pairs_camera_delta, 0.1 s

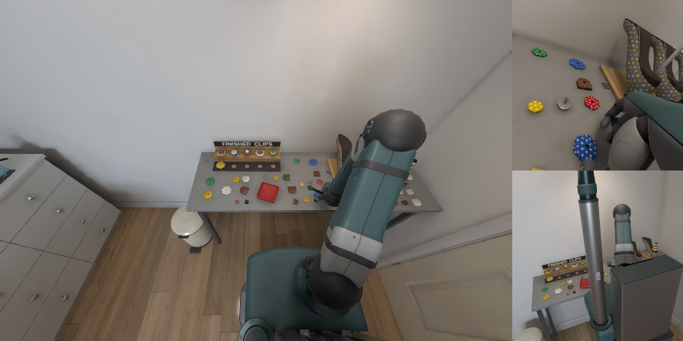R 328 124 892, -16 48 86, 65 -61 46, 32, tips 15 14 110, 16 79 109, 7 44 74. Base. Camera 802, 0 -61 -79

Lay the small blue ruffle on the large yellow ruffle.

position x=-3 y=+9 z=+16 rotation rx=+0.9 ry=-0.1 rz=+1.9 grip=-4 thumb thumb_x=+0 thumb_y=+2 thumb_z=-3 index index_x=+1 index_y=-2 index_z=-2 middle middle_x=+0 middle_y=+0 middle_z=+0 | base forward=+0 left=+0 turn_left=+0.0
